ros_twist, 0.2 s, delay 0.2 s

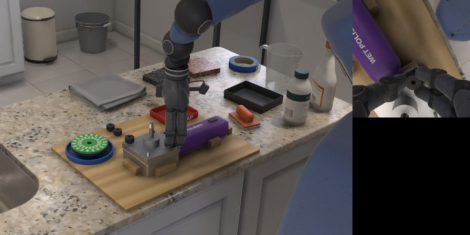R 623 -25 1007, 0 1 -100, -81 58 0, 10, tips 0 -17 176, 15 15 177, -15 16 177. Base. Camera -369 880 1784, 65 -60 -47, -66 -75 4

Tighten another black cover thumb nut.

twist: {linear: {x: -0.001, y: -0.001, z: 0.000}, angular: {x: -0.01, y: 0.02, z: -1.08}}
gripper: {position: 0.000}
thumb: {thumb_x: 0.000, thumb_y: 0.000, thumb_z: 0.000}
index: {index_x: 0.000, index_y: 0.000, index_z: 0.000}
middle: {middle_x: 0.000, middle_y: 0.000, middle_z: 0.000}
cmd_vel: {linear: {x: 0.000, y: 0.000}, angular: {z: 0.00}}
